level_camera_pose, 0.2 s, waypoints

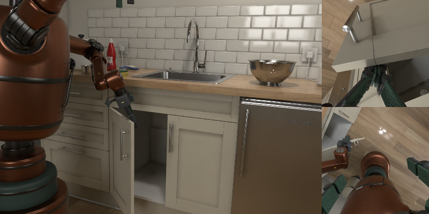R -148 -135 1252, 0 100 0, 41 0 -91, 138. L -125 430 1499, 37 92 16, -1 -17 99, 0. Camera 1124, 0 22 98, 100 -2 0
R463466563500600500541500409138 L469607625537592516499483599000

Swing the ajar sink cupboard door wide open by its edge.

L462607621535593505517488598000
